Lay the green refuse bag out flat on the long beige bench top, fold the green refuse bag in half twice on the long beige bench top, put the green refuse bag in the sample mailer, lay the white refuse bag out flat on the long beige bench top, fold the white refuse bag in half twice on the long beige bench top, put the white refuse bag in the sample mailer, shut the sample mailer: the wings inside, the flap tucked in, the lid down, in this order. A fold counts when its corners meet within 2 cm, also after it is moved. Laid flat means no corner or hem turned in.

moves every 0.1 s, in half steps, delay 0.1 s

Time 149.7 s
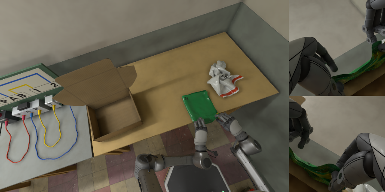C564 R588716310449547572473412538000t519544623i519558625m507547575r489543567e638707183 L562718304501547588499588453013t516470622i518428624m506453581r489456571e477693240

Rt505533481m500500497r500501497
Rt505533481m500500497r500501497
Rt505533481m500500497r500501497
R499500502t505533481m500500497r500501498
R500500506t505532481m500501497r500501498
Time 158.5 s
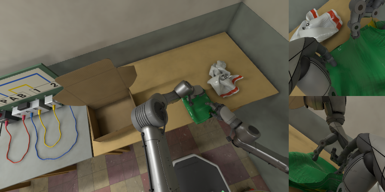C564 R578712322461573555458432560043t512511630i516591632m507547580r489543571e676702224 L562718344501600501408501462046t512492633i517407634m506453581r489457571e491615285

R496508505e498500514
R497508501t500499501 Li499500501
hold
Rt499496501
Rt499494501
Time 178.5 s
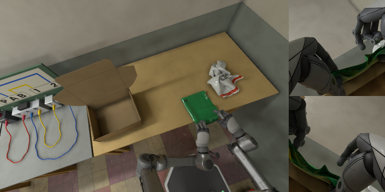C564 R585716314449547572473412538021t515524622i517576624m507547580r489544572e640709187 L564718302501547588500588453000t518460622i520444624m507452568r489454560e480693241

R490514491500496500500t500501500i500499499 Lt504468483
R483514486500494500500t500508498i501492497m500500498r500500498e496502499 Lt504468483
R477512480500488500500t500501500i500499500m500501500r500499500e507500504 Lt504468483
R472508476500482500500t500504499i500496499m500501500r500500499e522500511 Lt504468483
R469504478500482500500t500498501i500503501m500500501r500500501e529500515 Lt504468483
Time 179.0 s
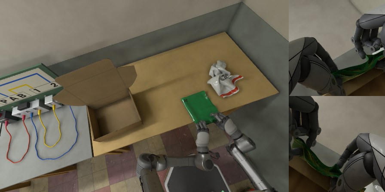C564 R581720311444547569471412536012t516531621i518570623m507547579r489543571e640709187 L564718302501547588500588453000t518460622i520444624m507452568r489454560e480694241

R473502481500484500500t500501501i500499501e527500515 Lt504468483
R481500486500488500500t500503501i500497501e519500512 Lt504468483
R491498489500492500500t501505500 Lt504468483
R496498492t501505500i501495500 Lt504468483
R499498496t501505500i501495500 Lt504468483
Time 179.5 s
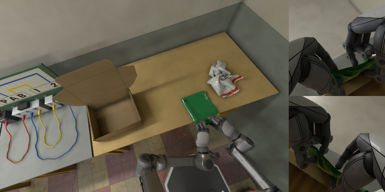C564 R576720307437547562467412533007t517534622i518567624m507547580r489543571e645709190 L564718302501547588500588453000t518460622i520444624m507452568r489454560e480693241

R501498496t500504499i500496498r500500499 Lt504468483
R502498494t501514495i502486493m500500497r500500497 Lt504468483
Rt500503499i500498499m499500500r501500500 Lt504468483
R501496496t500508497i501493497m500500499r500500499 Lt504468483
R504496499500502500500t499496502i499504503m500500502r500500502 Lt504468483
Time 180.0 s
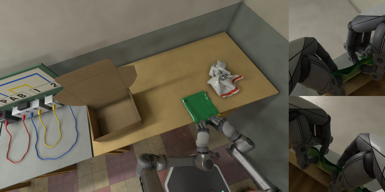C564 R576720306437547562467412533000t518542621i519560621m507547579r490543570e646708189 L564718302501547588500588453000t518460622i520444624m507452568r489454560e480693241

R508496502500504500500t499495502 Lt504468483
R513496506500506500500t499495502i499505503 Lt504468483
R517494507500508500500t500499501i500501501 Lt504468483
R518494510500508500500t500501500 Lt504468483
R517496512500508500500i500499499 Lt504468483
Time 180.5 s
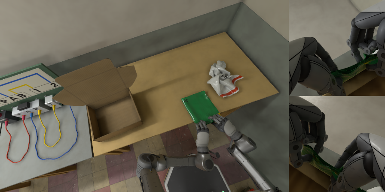C564 R579719308440547565469412535001t518538623i519563624m507547580r489543572e645708188 L564718302501547588500588453000t518460622i520444624m507452568r489454560e480693241

R517496512501508498500 Lt504468483
R516496509501510498500 Lt504468483
R516494509500510500500 Lt504468483
R518494510502510501500 Lt504468483
R515496511502508501500 Lt504468483
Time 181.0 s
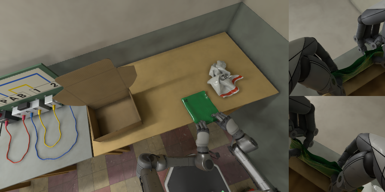C564 R584718311446547569471412537000t518539623i519563624m507547580r489543572e642708187 L564718302501547588500588453000t518460622i520444624m507452568r489454560e480693241

R512498508500508500500t500503500i500498500 Lt504468483
R509498505t501506500i500495501 Lt504468483
Ri500495500 Lt504468483
R503498499t501506500i501495500 Lt504468483
R501500498t501507499i501494498 Lt504468483
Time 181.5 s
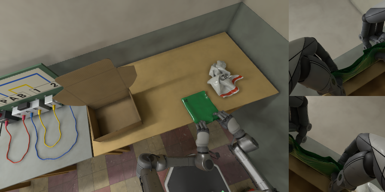C564 R587718313449547572473412538000t518543623i519560625m507547580r489543572e640709187 L564718302501547588500588453000t518460622i520444624m507452568r489454560e480693241

Rt501503499i501496499 Lt504468483
Rt502515493i503485492m500500498r500500498 Lt504468483
R501500496t503526486i505475483m500500496r500500497 Lt504468483
Rt505534479i505469475r500500497 Lt504468483
Rt505533480m500500497r500500497 Lt504468483
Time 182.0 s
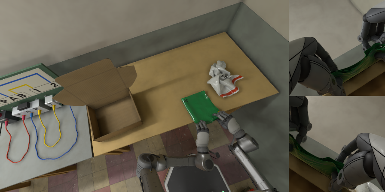C564 R587719313449547572473412538000t519544623i521559625m507547577r489543569e640709187 L564718302501547588500588453000t518460622i520444624m507452568r489454560e480693241

Rt505533480m500500497r500500497 Lt504468483
Rt504533481i506470477m500500497r500500497 Lt504468483
Rt504532481m500500497r500500497 Lt504468483
Rt505533481m500500497r500501497 Lt504468483
Rt505533481m500500497r500501497 Lt504468483
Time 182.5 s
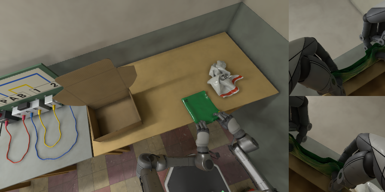C564 R587719313449547572473412538000t519544622i520559624m507547572r489544564e640709187 L564718302501547588500588453000t518460622i520444624m507452568r489454560e480693241

Rt505533481m500500497r500501497 Lt504468483
Rt505533481m500501497r500501498 Lt504468483
R497490503t505533481 L497490501t504468483
R492472512t505533481m500501499r500502499 L492472512t504468483
R484450524t505533481 L484452524t504468483
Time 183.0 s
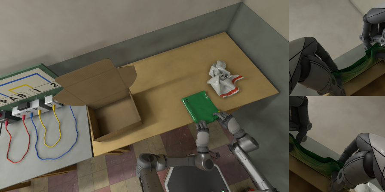C564 R587718313449547572473412538000t519544622i520559624m507548568r489545561e640709187 L564718302501547588500588453000t518460622i520444624m507452568r489454560e479693241

R476430536t505533481 L476432536t504468483e468462530
R466416540t505533481 L466418542t504468483e460452533
R452414537498496499500t505533481 L454416540498498499500t504468483e452450527
R440418531496490499500t505533481 L441420534497496497500t504468483e443452513
R431422526494486498500t505533481 L431424526497494497500t504468483e437452505
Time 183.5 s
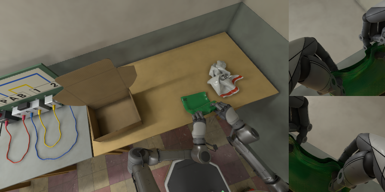C564 R577698324447548570471412539000t519544622i520559624m507548568r489547560e649711202 L554698313501548588500588452000t518460622i520444624m507452568r489454560e470683248

R424426522494484498500t505533481 L423426524495492496500t504468483e435450498
R421428519495484496500t505532481 L419430523495492496500t504468483e435448494
R421428519495484496500t505532481 L417430522495492496500t504468483e436444490
R421428519493484496500t505533481 L418430520495492496500t504468483e437442488
R420428521492484498500t505533481 L420428521495492496500t504468483e440438485
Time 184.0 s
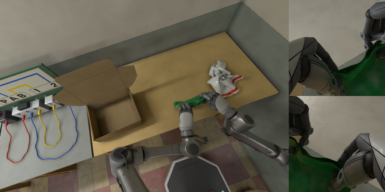C564 R557680330440553559464415539000t519544622i520559624m507548568r489547560e664705242 L533680320497553585506584447000t518460622i520444624m507452568r489454560e453669247

R420428521492484498500t505533481 L419428523495492496500t504468483e443438482
R420428521492482498500t505532481 L419430523495492496500t504468483e445434481
R418428520493482496500t505532481 L419430523495492496500t504468483e447432477
R420426521495484496500t505532481 L419428523495492496500t504468483e450430474
R420426521494484498500t505533482 L420428521495492496500t504468483e453430470
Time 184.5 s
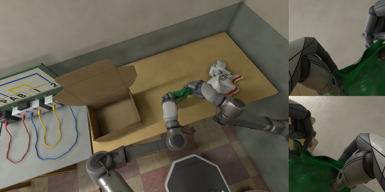C564 R537663335434558547456419539000t519544622i520559624m507548568r489547560e659689280 L514663326494558581513581443000t518460622i520444624m507452568r489454560e437652242

R418428520492484498500t505532482 L421430519495492496500t504468483e456430467
R419428518492484498500t505532482 L420430521495492496500t504468483e459428464
R418434514494484498500t505532481 L417438516495492496500t504468483e460430456
R410448505496488499500t505532482 L412450506497494497500t504468483e462444442
R405466495498492499500t505532482 L406466493t504468483e464452428
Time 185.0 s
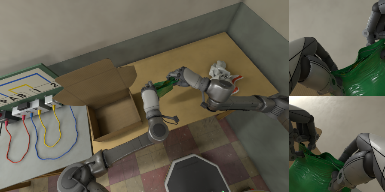C564 R512644340430563533448423537000t519544622i520559624m507548568r489547560e643669304 L489644332491563577520577440000t518460622i520444624m507452568r489454560e425632232

R399482482t505532482 L400484483500498500500t504468483e463456413
R395492475499498502500t505532482 L397494476t504468483e469464406
R391496472t505532482 L395498473t504468483e474464404
R393496472t505532482 L397498474t504468483e480464412
R395500473t505532482 L397500476t504468483e487468416
